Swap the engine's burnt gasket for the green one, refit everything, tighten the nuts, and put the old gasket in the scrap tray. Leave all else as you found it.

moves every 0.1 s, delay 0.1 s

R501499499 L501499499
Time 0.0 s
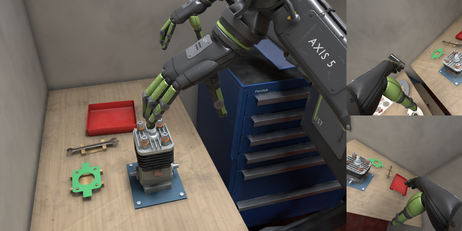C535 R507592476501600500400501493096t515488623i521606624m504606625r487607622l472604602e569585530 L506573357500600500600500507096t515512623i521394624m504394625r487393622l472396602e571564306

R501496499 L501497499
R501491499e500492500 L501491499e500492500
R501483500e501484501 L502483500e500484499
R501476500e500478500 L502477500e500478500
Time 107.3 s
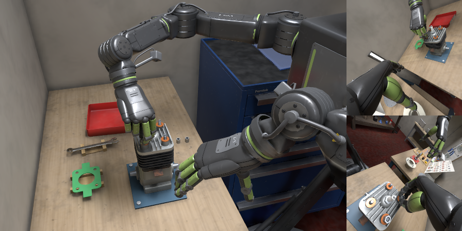C535 R480624404499600498559499419002t515538624i525555625m506556625r490542556l478542551e507577486 L519607346500600500596500472096t515512623i521394624m504394625r487393622l472396602e598567286

R501499500497444494500
R501499500498450494500e495500435
R502499500500462495500t500517494m500491496r500501500
R503498500501477497500e502492463 Le499502500
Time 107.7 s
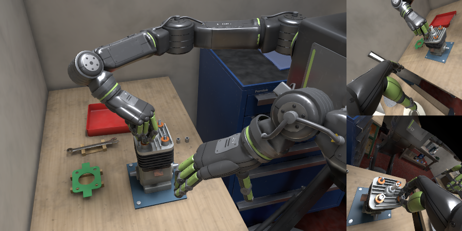C535 R480625403508600495597491476002t514539623i525555625m506556625r490542556l478542551e503579461 L519607346501600500596499472096t515512623i521394624m504394625r487393622l472396602e598567286

R503498501502490499500
hold
R503498502501499500500
Rt501517493m499492496
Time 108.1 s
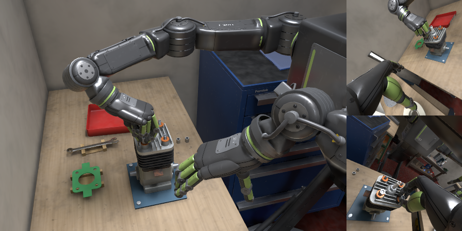C535 R480625403511599497599489496002t513538624i525555625m507556625r490543556l478542551e504577453 L519607346500600500596500472096t515512623i521394624m504394625r487393622l472396602e598568286

R503499502501500500500t500508497i498496498m500496498
R503499501501501500500t500499500i500501500m500501500
R503498501t500498500i500503500m500503500
R502498501501502500500t500496500i500504500m500505500
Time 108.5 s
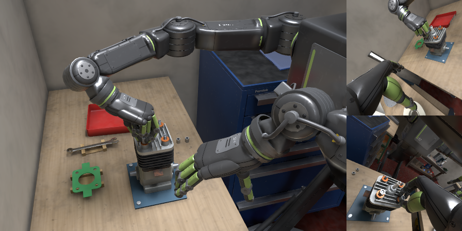C535 R480625403511599497599489496005t513536624i525556625m507557625r490543556l478542551e504577453 L519607346500600500596500472096t515512623i521394624m504394625r487393622l472396602e598568286

R502499501501509501500t501495500i500507500m500506500r500499502l500499502
R502499502501519503500t501495500i500507500r500499504l500499503
R502500503502532505500t501498500i499504500m500502500r500497505l501498506e500498542
R502499502503545506500i499501500r500499506l500500504
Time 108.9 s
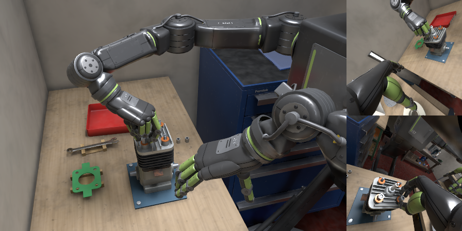C535 R481624403507600497596492475017t514531624i525563625m507563625r490541559l478541553e503577459 L520607345500600500596500472096t515512623i521394624m504394625r487393622l472396602e598568286

R502498502503553506500i499499500r500500504l500500502e509492560
R502499501503555505500t501500500r500501503l500500502
R502499500503554503500r500500502e514489545
R502499499503551501500r500500502e513482532
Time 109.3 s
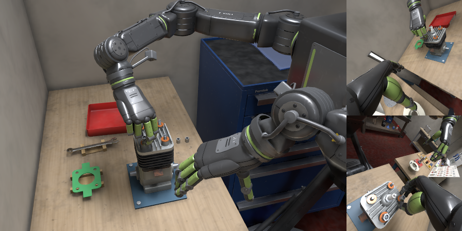C535 R480624404499600500551501414017t515531624i524563625m507563625r490541564l478540557e506574483 L520607346501600500596500472096t515512623i521394624m504394625r487393622l472396602e598567286

R501499499502547501500l501500502
R501499499501542501500r500500501e510479515
R501498500500539500500
R501498500500538500500l500499501
